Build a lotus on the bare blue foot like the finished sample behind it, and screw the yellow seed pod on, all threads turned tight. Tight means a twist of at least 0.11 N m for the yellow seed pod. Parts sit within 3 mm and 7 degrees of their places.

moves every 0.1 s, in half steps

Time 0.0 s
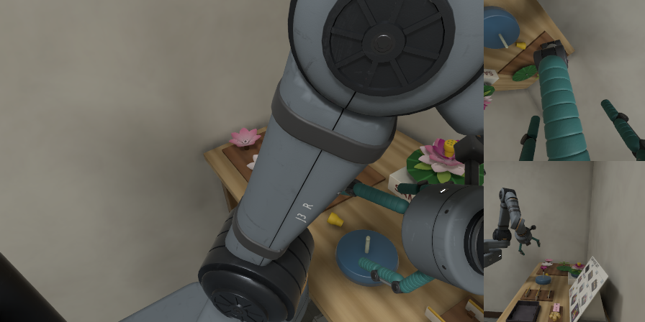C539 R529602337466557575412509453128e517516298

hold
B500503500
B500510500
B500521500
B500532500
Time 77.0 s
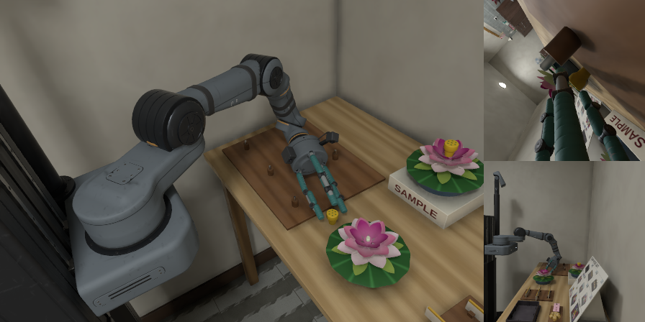C539 R530662397521524405496597524052e497593445

R502494500528506488500
R502494498540508483500
R500494496550514479500
R500494498554520479500
R500494500556524481500e507386446
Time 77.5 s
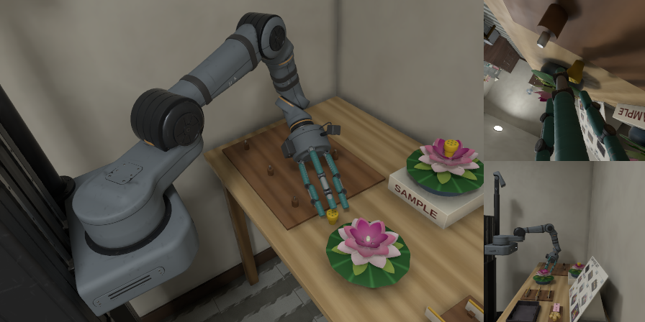C539 R530661396518554418515581557052e500566441

R500496498556526483500
R498496498554528485500
R502496498554528489500
R502496498552530493500
R500496496552534495500
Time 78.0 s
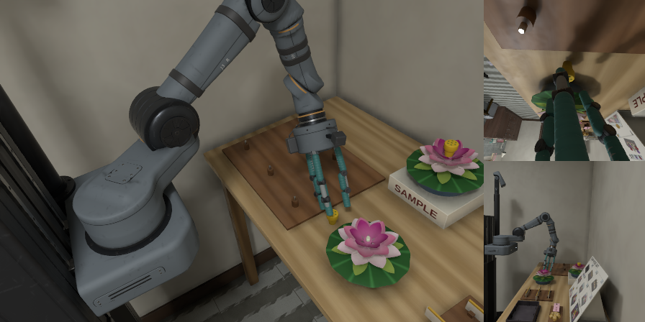C539 R530660396511586451543541581052e501542421

R500498498552536497500
R500498498552536501500
R500500498546532505500
R502500498542530505500
R502500500532522505500
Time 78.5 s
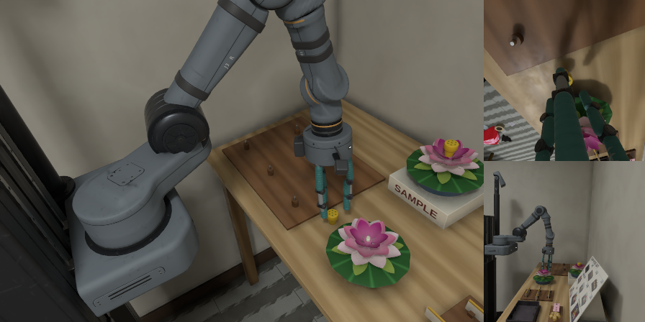C539 R530659396502599490568506573052e506530398

R502500498522514504500
R500502500512508504500
hold
hold
hold
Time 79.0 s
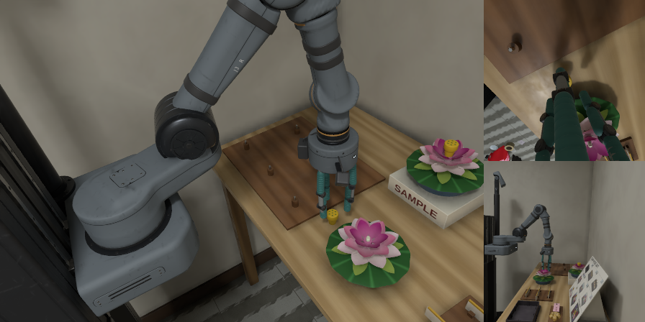C539 R530659396500600499574500568052e509529392

R500510502
R502518502
R502526504
R500530502502498500500
R500528500
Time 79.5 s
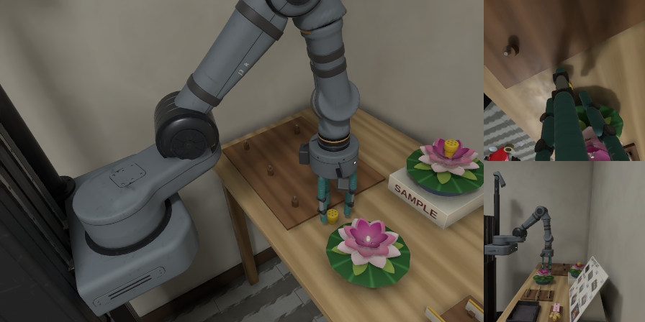C539 R530663396500600500573500568052e513533393

R500522498
R500512500
hold
hold
R500500500500500500460
R500500500500500500460
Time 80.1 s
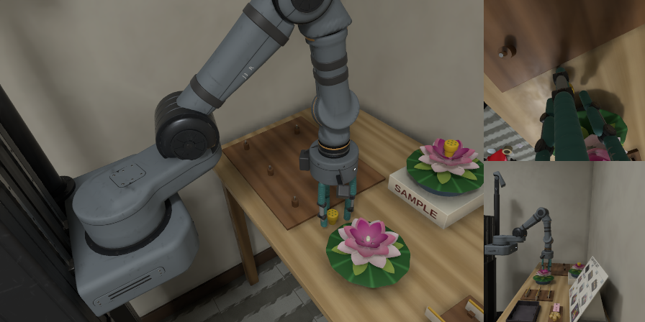C539 R530667396500600500573500568052e515536393

R500500500500500500460
hold
hold
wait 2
R500500500500500500460
R500500500500500500461
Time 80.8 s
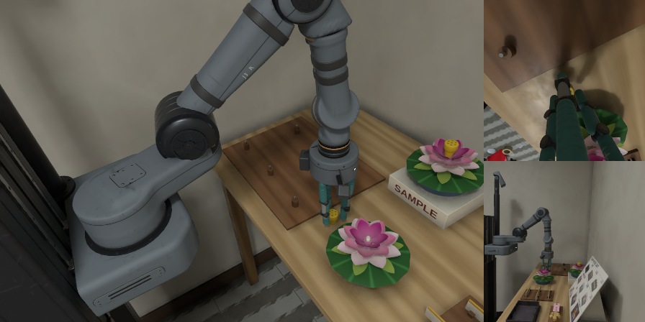C539 R530667396500600500573500568030e515536393

hold
hold
hold
hold
hold
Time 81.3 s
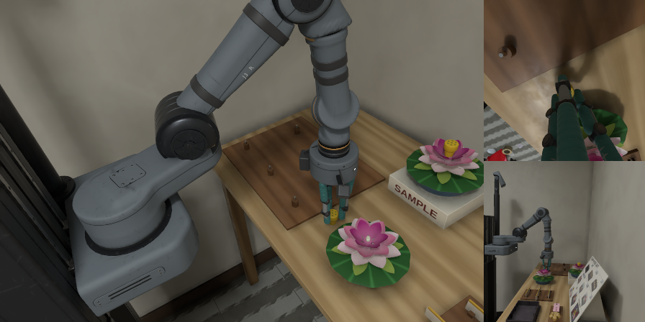C539 R530667396500600500573500568027e515536393

R500496500
R500482500
R500464500
R498442500500498500500
R500426500500494500500
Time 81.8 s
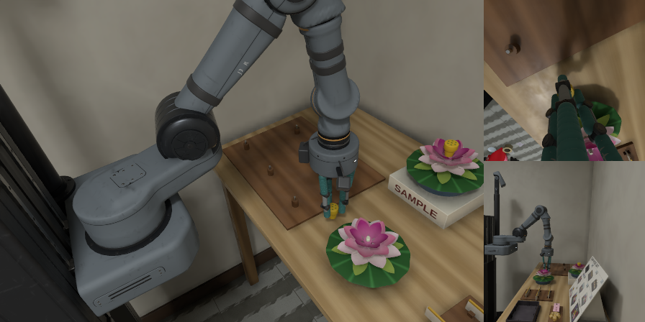C539 R530659396500600500573499569027e510530392

R502418494500490502500
R506420482500488502500
R519432458500486502500
R529448432500486502500
R537470413500486500500
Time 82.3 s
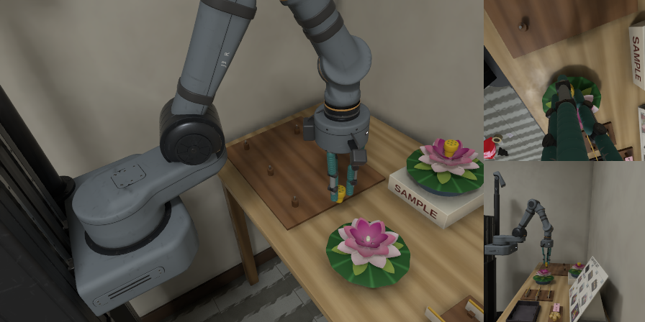C539 R533640388500600500564500576027e499519382

R542490405500486500500
R537506411500490500500
R531514426498492500500
R521522452
R510526474
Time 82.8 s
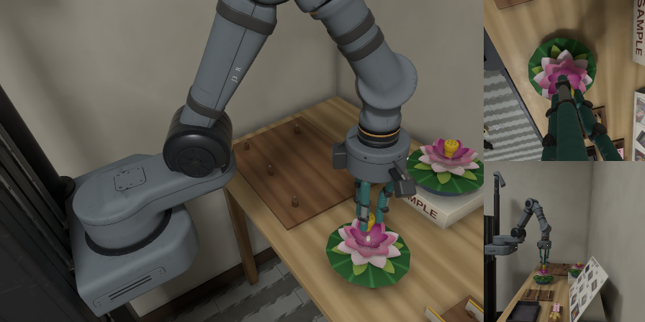C539 R542641368499600501557500582027e506521368

R506518490
hold
hold
hold
hold
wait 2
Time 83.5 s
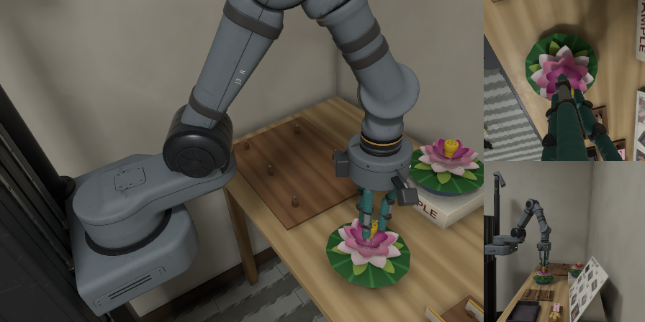C539 R543644366500600500557500582027e508522368

R500502502500494500500
R500506502502488500500
R500510502502484500500
R500510500500482500500
R500510500500482500500
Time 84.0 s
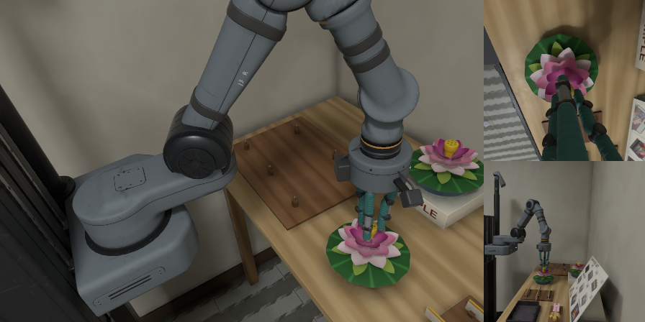C539 R543646366500600500548500588027e509523368

R500510500500486500500
R500508500500492500500
hold
hold
R502502500500546500500
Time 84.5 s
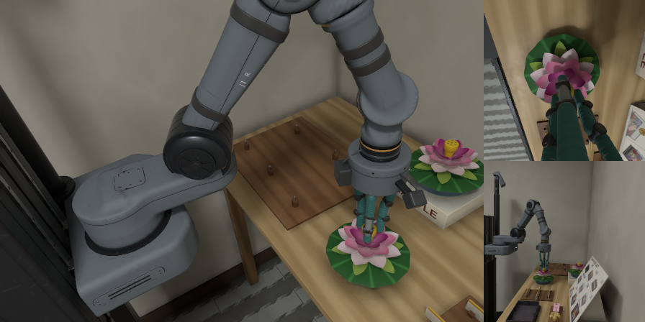C539 R542647366499600500542500591027e511523367

R502502502500590500500
R502502502500608500500
R502502502500610500500
R502504502500610500500e492508514
R502504502500610500500
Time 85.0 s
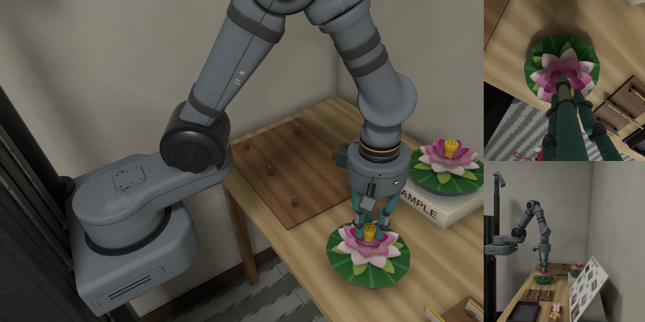C539 R542647366500600501598500521027e509524370

R502504502498610500500
R502504502500610502500
R502504502500610502500
R502504502500610502500
R502504502500610502500
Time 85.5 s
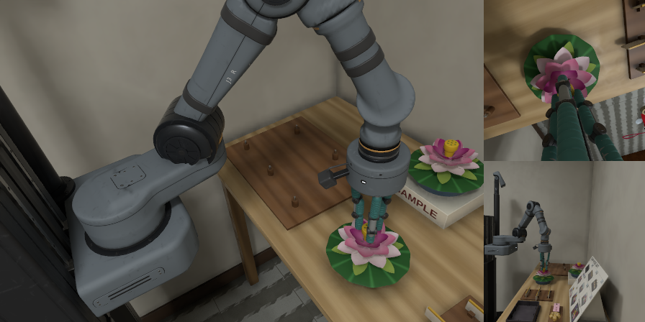C539 R542647366500600500569500428027e508526372

R502504502500610502500
R502504502500610502500
R502504502500610500500
R502504502500610500500
R502504502500610502500
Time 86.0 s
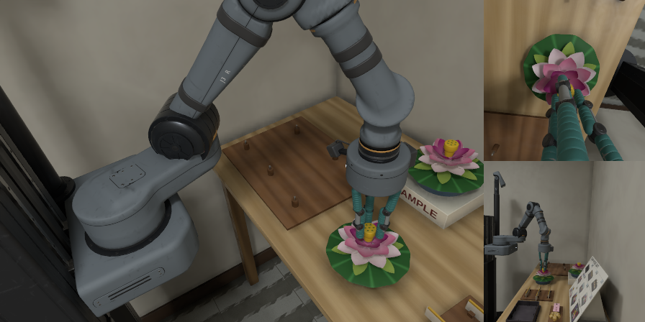C539 R542647366500600501475501403027e506527373

R502504502500610502500
R502504502500610502500
R502504502500610502500
R502504502500610502500
R502504502498610502500
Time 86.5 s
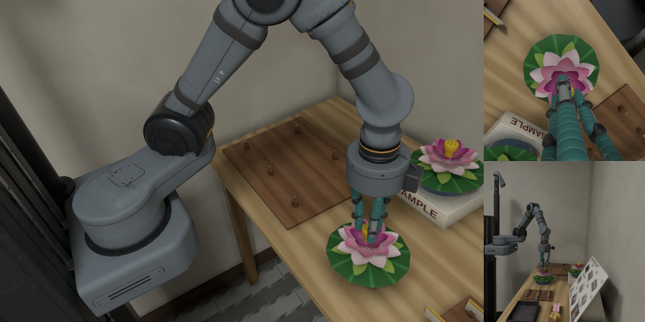C539 R542647366500600501405500470027e505528374

R502504502498610502500
R502504502500610502500
R502504502500610502500
R502504502500610502500
R502504502500610502500
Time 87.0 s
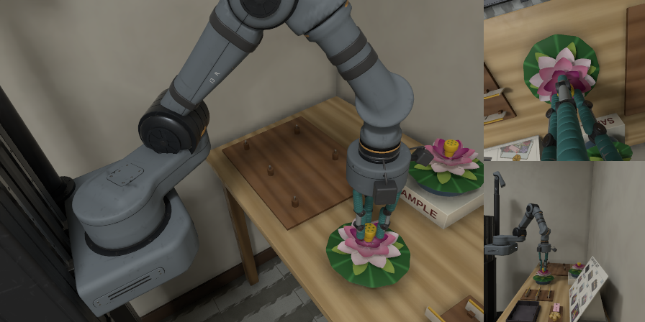C539 R542647366500600501424500565027e504530375

R502504502500610502500
R502502502500610502500
R502502502500610502500
R502502502500604502500
R502502502500566502500
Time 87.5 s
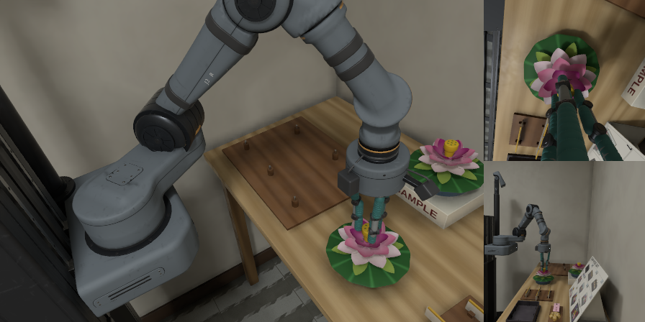C539 R542647366501600500514500599027e502531376

R502502502500524502500
hold
hold
R502502502500500502510
R502502502500500502508
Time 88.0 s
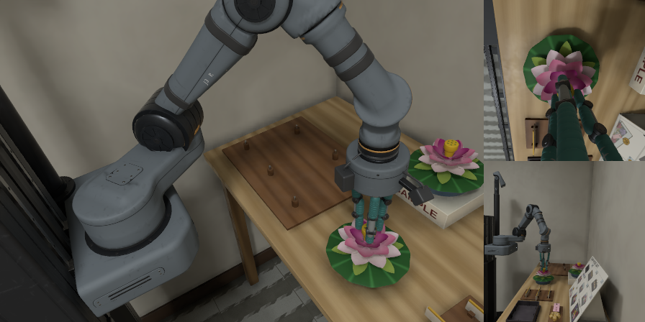C539 R542647366500600500524500597030e502531377

hold
hold
R500498500500494500500
R500500500500456500500e498504502
R500500500500416500500
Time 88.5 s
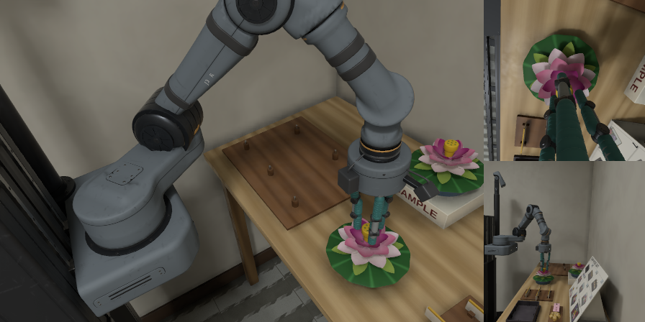C539 R543648366500600500502500600035e502531377

R500500500502398500500
R500498500502396500500
R500500500500394500500
R500500500500392498500
R500500500502394500500
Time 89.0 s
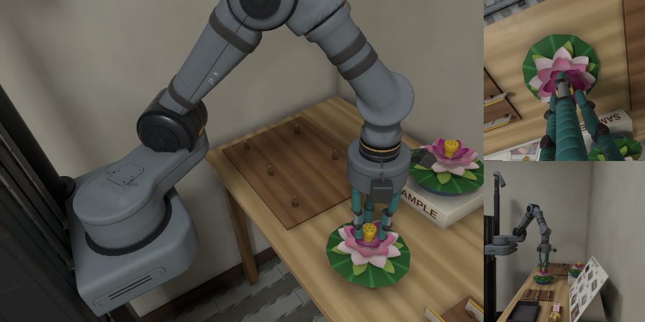C539 R542647366500600500418500557035e503530376

R500500500502396500500
R500500500500394500500
R500500500500394498500
R498500500502394500500
R500500498502394500500
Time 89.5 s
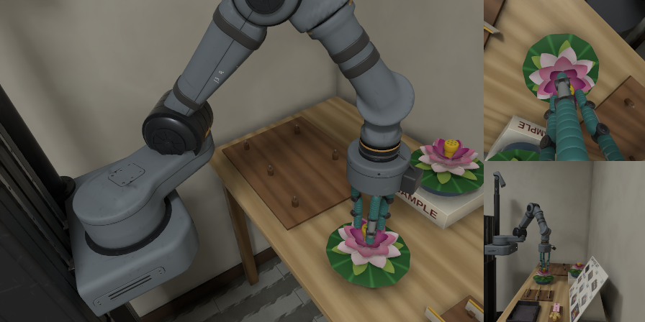C539 R542647366500600500407500463035e505529375

R500500498500394500500
R500500500500394500500
R500500502502394500500
R500500500502396500500
R500500498502396500500
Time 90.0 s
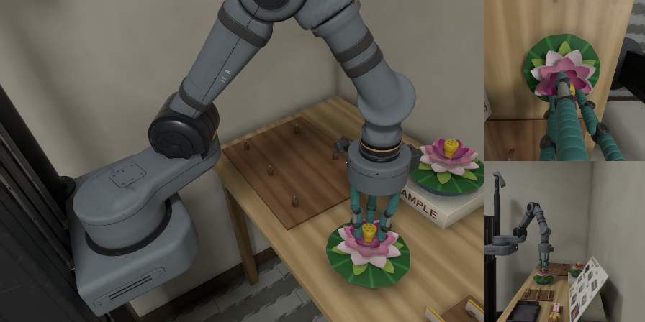C539 R542647366500600500479500402035e506527373

R500500500500394500500
R500500500500394500500
R500500500502394500500
R500500500502394500500
R500500500500394500500
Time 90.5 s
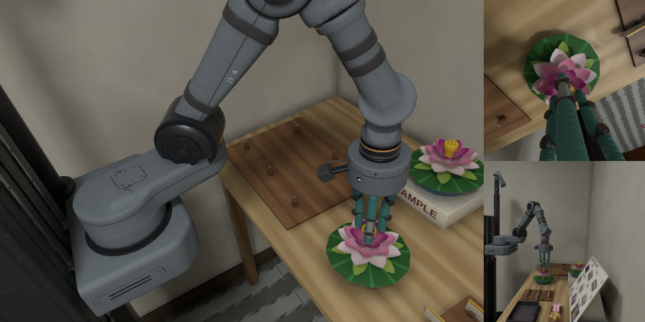C539 R543647366500600500571500429035e508526372

R500500500500394500500
R498502500502396500500e502500496
R500502498502396500500
R500500500500394500500
R500500500500394500500
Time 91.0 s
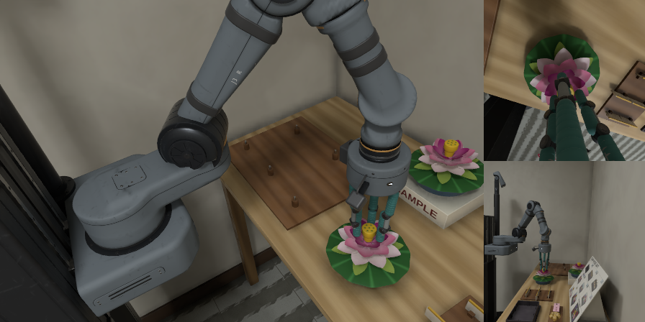C539 R543647366500600500598500519035e509525370

R500500500502394500500
R500500500502394500500
R500500500500402498500
R500500500500438500500
hold
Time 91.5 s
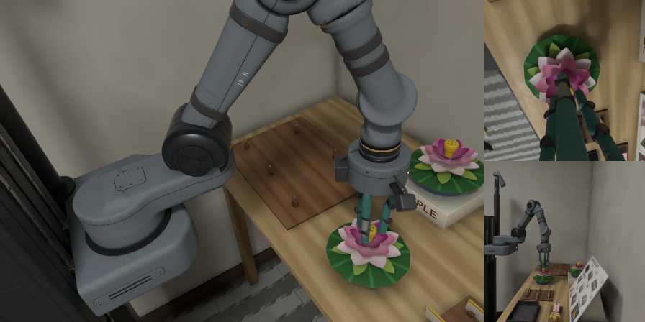C539 R543647366500600500558500582035e510524368

hold
hold
R500500500500500498465
hold
hold
hold
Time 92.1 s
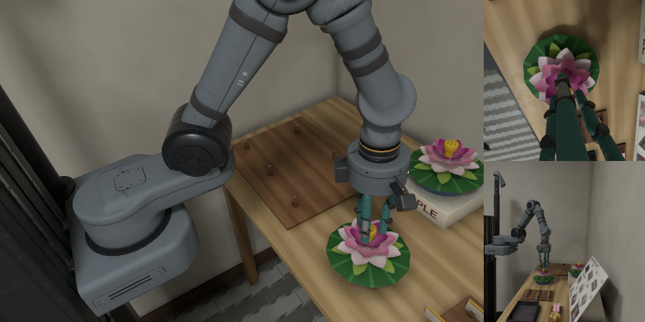C539 R543647366500600500556500583035e510524368

hold
hold
hold
hold
hold
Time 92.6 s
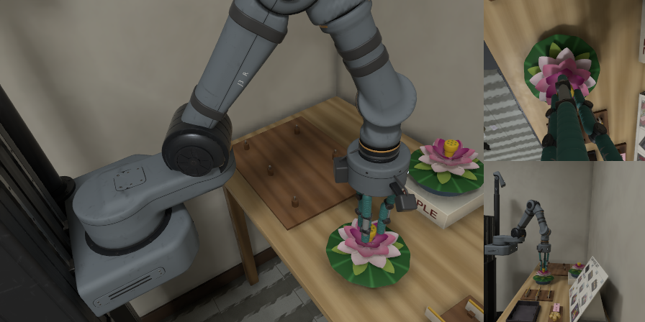C539 R542647366500600500556500583028e510524368

hold
R502500500500524500500
R502500500500566500500
R502500500500596500500
R502502500500606500500
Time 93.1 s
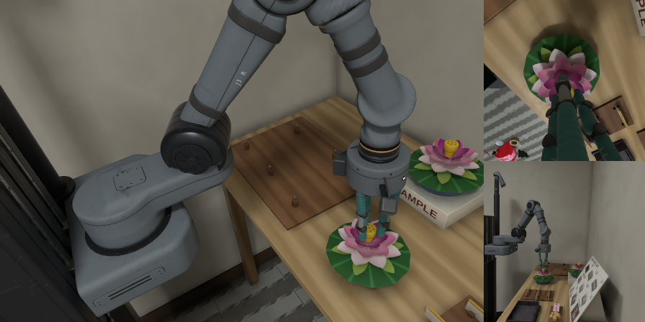C539 R542647366500600500585500553027e510524369

R502502502500606502500
R502502502500606502500
R502504502500606500500
R502504502500606500500
R502504502500606502500
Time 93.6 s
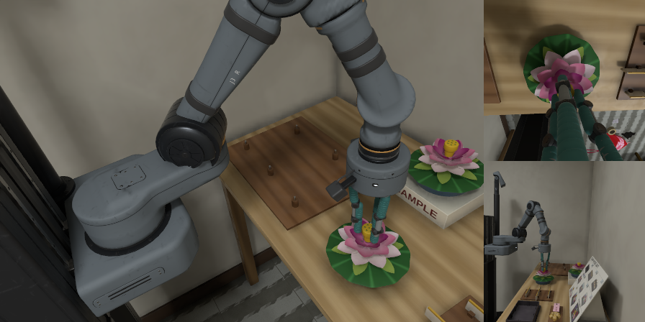C539 R542648366500600500595500467027e509525371

R502504502500606502500
R502504502500606500500
R502504502500606500500
R502502502500606500500
R502502502500606500500
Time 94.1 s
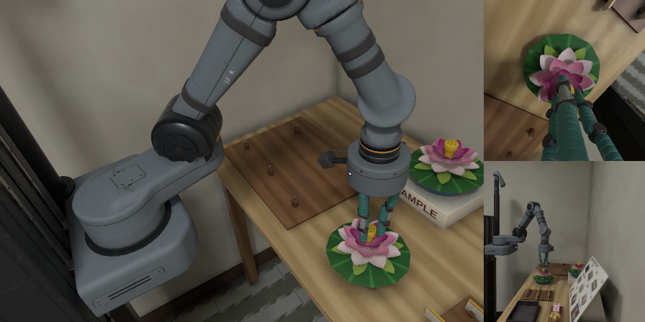C539 R542648366500600500515500401027e507526372

R502504502500606500500
R502504502498606500500e492510512
R502502502500606500500
R502504502500606500500
R502504502498606502500
